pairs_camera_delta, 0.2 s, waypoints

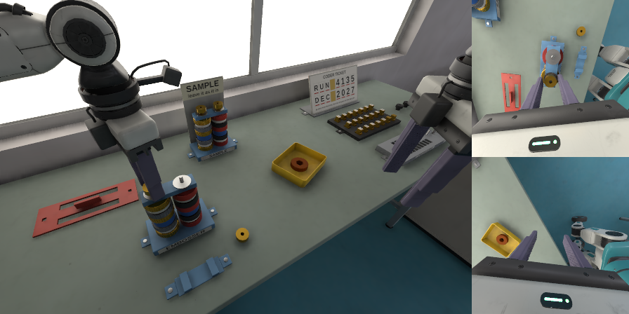R 296 44 367, 0 75 66, -14 65 -74, 69. L -164 56 398, 0 75 66, 68 49 -55, 39. Base. Head -4 41. Camera 1328, 0 -75 -66

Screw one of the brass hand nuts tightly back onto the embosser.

R: position x=+0 y=+0 z=+0 rotation rx=+0.1 ry=-0.3 rz=+0.3 | L: position x=+0 y=+0 z=-1 rotation rx=+0.0 ry=-37.9 rz=-33.4 | base forward=-1 left=+0 turn_left=+0.0 | head pan=+0.3 tilt=-0.1
